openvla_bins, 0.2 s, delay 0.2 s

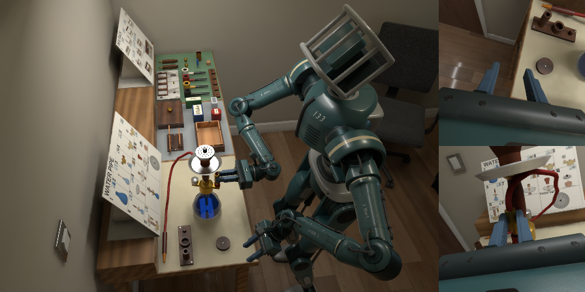R -3 117 1388, -99 10 -13, -16 -71 69, 17. L 101 365 1267, -63 62 47, -18 -70 69, 44. Base. Camera 1291, 0 -70 -71

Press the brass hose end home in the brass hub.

128 130 130 128 128 128 1 128 128 128 128 128 128 102 128 128 128
